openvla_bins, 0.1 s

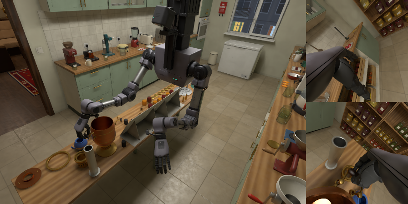R -467 234 1147, 5 76 64, -55 56 -62, 15, tips 15 30 124, 22 61 126, 5 59 125, -12 43 56, -28 40 51. L 41 345 923, 14 91 38, 11 -40 91, 96, tips 15 12 123, 26 -105 124, 5 -106 125, -16 -106 122, -40 -102 103. Base. Camera 1117, 4 -83 -55

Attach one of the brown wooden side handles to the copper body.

128 130 129 127 128 128 1 128 128 128 128 128 128 128 128 128 128 128 128 128 128 128 128 128 128 128 128 128 255 128 128 128 128 128 128 128 128 128 128 128 128 128 128 128 128 128 128
